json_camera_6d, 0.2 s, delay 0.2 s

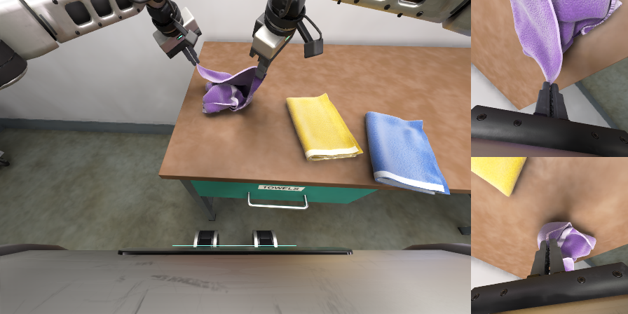R 70 -227 417, -13 23 96, -58 77 -26, 4. L -134 -316 511, 20 11 97, -82 55 11, 2. Base. Head 0 58. Camera 1179, 0 -53 -85
{"right": {"position": [0.070, -0.227, 0.417], "rotation": [0.802, 0.596, -0.033, -0.582, 0.770, -0.262], "gripper": 0.004}, "left": {"position": [-0.134, -0.316, 0.511], "rotation": [0.528, 0.825, -0.201, -0.825, 0.555, 0.110], "gripper": 0.002}, "base": [0.000, 0.000, 0.000], "head": [-0.001, 1.011]}

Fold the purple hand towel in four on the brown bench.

{"right": {"position": [0.084, -0.247, 0.404], "rotation": [0.888, 0.458, 0.036, -0.437, 0.867, -0.239], "gripper": 0.006}, "left": {"position": [-0.141, -0.313, 0.476], "rotation": [0.734, 0.639, -0.232, -0.647, 0.761, 0.050], "gripper": 0.000}, "base": [0.000, 0.000, 0.000], "head": [-0.002, 1.010]}
